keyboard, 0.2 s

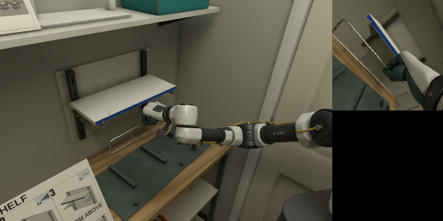R -58 541 768, -25 86 45, -77 -46 44, 0, tips 16 48 122, 22 53 126, 6 46 124, -12 45 121, -27 48 109. Base. Camera 830, 2 53 85, 100 -4 0

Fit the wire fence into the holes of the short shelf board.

> a8 r38 w13 e1
